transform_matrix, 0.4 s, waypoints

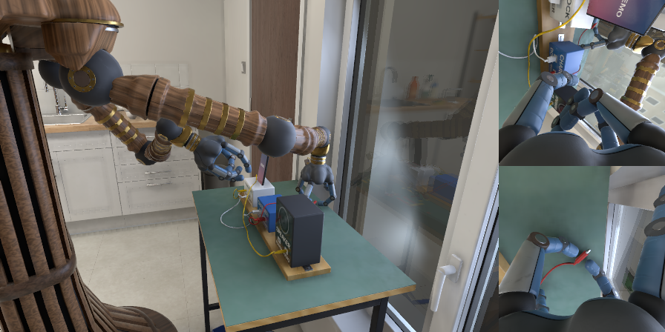R 835 -264 800, 0 0 -100, 33 -94 0, 25, tips 0 -22 163, 146 0 158, 0 22 163, -146 0 157. L 510 -218 997, 69 -45 -56, 68 66 32, 0, tips 0 -33 117, 23 1 179, 0 6 154, -22 0 179. Base. Camera -67 -1021 1369, 57 75 -33, 80 -60 0
right matrix: 0.945 0.328 -0.003 0.835 0.328 -0.945 0.004 -0.264 -0.002 -0.005 -1.000 0.800; gripper: 0.025; thumb: 0.000 -0.022 0.163; index: 0.146 0.000 0.158; middle: 0.000 0.022 0.163; ring: -0.146 0.000 0.157
left matrix: -0.228 0.683 0.694 0.510 0.606 0.657 -0.448 -0.218 -0.762 0.318 -0.564 0.997; gripper: 0.000; thumb: 0.000 -0.033 0.117; index: 0.023 0.001 0.179; middle: 0.000 0.006 0.154; ring: -0.022 0.000 0.179
base: 0.000 0.000 0.000

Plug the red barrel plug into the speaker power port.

right matrix: 0.945 0.328 0.000 0.834 0.328 -0.945 0.002 -0.263 0.000 -0.002 -1.000 0.798; gripper: 0.019; thumb: 0.000 -0.018 0.163; index: 0.145 0.000 0.158; middle: 0.000 0.018 0.163; ring: -0.146 0.000 0.158
left matrix: -0.228 0.684 0.693 0.510 0.606 0.657 -0.449 -0.217 -0.762 0.318 -0.564 0.997; thumb: 0.000 -0.034 0.119; middle: -0.001 0.016 0.146
